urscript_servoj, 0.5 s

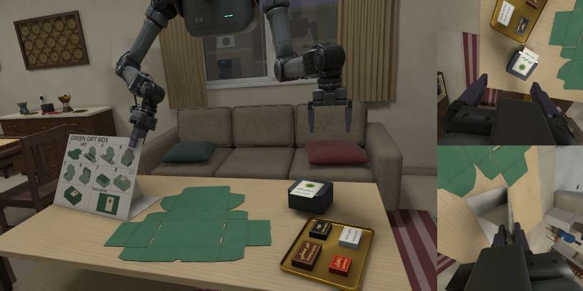R joints 21 35 -52 97 -27 -75 2, 493 -227 239, 45 -26 -85, 85 -16 50, 20. L joints 13 7 23 88 8 -102 -32, 464 457 284, 0 0 -100, 0 -100 0, 94. Torso joints 726. Base. Camera 1462 448 545, -90 -32 -29, -31 95 -10
servoj([0.3618, 0.6158, -0.9010, 1.6865, -0.4648, -1.3109, 0.0267]) # right
rq_move(200) # right
servoj([0.2182, 0.1266, 0.4060, 1.5295, 0.1328, -1.7815, -0.5531]) # left
rq_move(0) # left
set_torso([0.726])
set_base([0.000, 0.000, 0.0000])

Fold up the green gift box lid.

rq_move(255) # right
servoj([0.2174, 0.1265, 0.4063, 1.5303, 0.1327, -1.7817, -0.5533]) # left
set_base([0.000, 0.000, -0.0002])
